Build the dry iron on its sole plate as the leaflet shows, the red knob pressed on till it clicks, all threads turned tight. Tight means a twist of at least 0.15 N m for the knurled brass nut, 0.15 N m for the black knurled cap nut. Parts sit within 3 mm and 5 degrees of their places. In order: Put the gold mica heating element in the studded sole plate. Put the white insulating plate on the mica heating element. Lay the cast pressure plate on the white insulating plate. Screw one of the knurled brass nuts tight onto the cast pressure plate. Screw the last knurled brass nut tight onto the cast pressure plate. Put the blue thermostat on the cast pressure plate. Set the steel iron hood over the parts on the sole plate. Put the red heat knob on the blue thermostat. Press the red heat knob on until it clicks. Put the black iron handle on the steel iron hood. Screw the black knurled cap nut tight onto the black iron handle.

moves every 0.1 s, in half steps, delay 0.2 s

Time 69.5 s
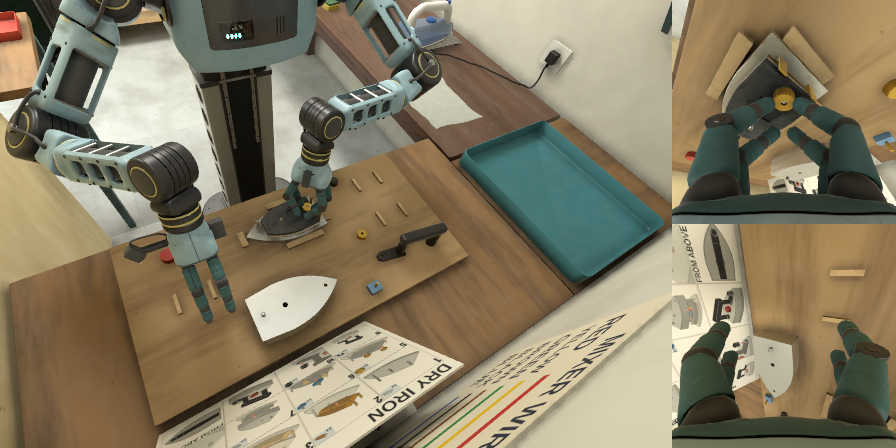C557 R461643304518590461455543578111t519436631i519564631m481564631r481436631e387618360 L501659361489596474591500459016t519516630i519483631m481490628r481510628e561611429

L493500519499652502500i500513495
L496500518499652502500
L499500520502652501500
L504502520502652501500
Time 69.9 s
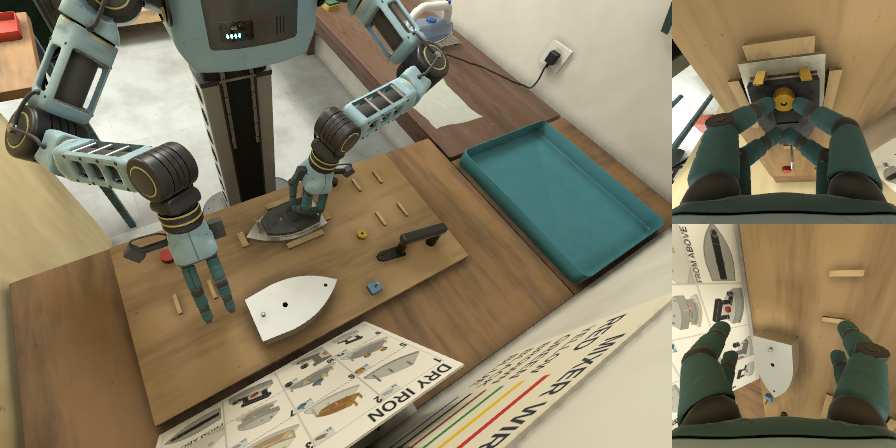C557 R461643304518590461455543578111t519436631i519564631m481564631r481436631e387618360 L499659364472596492527500404016t519516630i519484631m481493628r481506627e563606427

L506500519502652501500
L512500517499652502500
L513500515499650502500
L516502513500650500500
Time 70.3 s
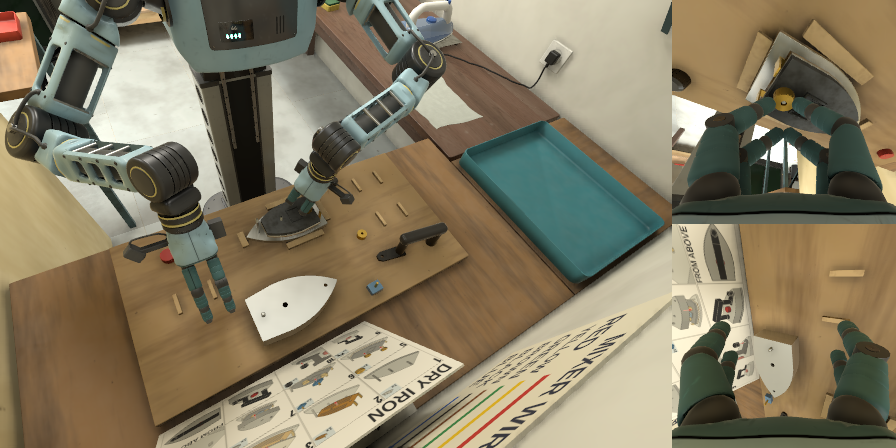C557 R461643304518590461455543578111t519436631i519564631m481564631r481436631e387618360 L500659367478596519434500425016t519516630i519484631m481493628r481506627e557601418

L518500509500648500500
L516500504503638499500
L514500503503618499500t500494498i500510497r500499499
L511500501501580498500t500498499i500503499m500501500r500499500
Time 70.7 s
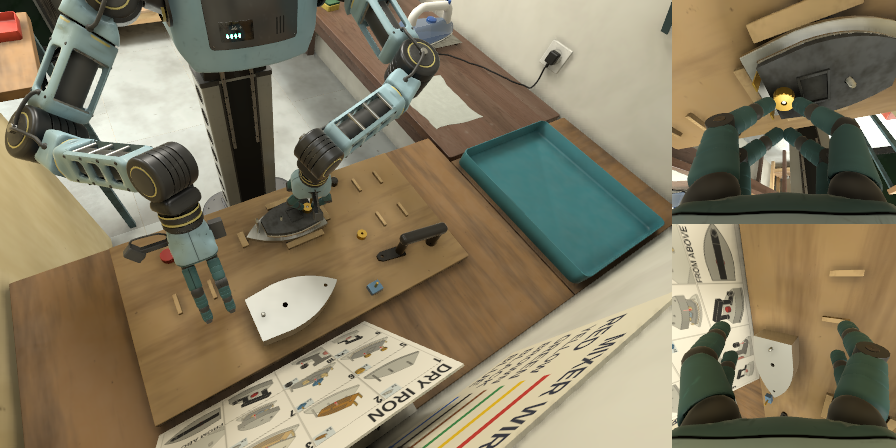C557 R461643304518590461455543578111t519436631i519564631m481564631r481436631e387618360 L502659369497596528401500490016t519516631i519484631m481492628r481506627e552598413

L506502501500542500500t500501500i500499500m500499500r500501500
L504500502t500503500i500497500m500497500r500503500
Lt500505500i500495500m500495500r500505500
hold
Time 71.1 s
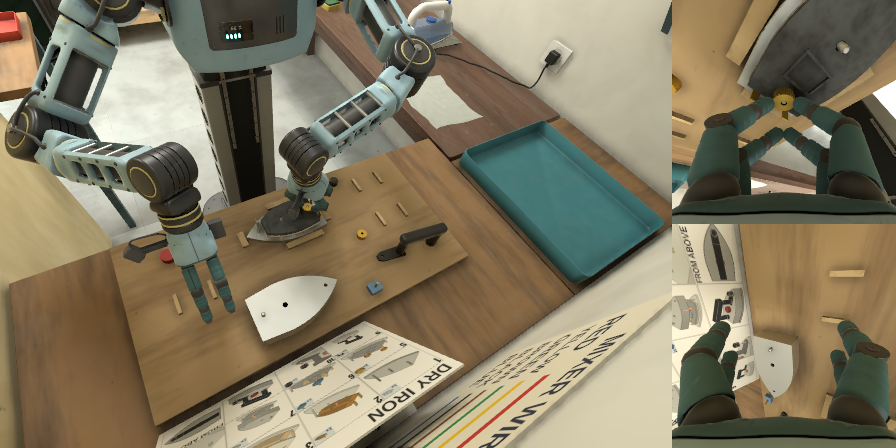C557 R461643304518590461455543578111t519436631i519564631m481564631r481436631e387618360 L504659368510596528406500534018t519517631i519482631m481492628r481507628e549595410

Li500499500
Li500499500m500494502r500507502
Lm500492503r500508503
L501502503m500492503r500508503
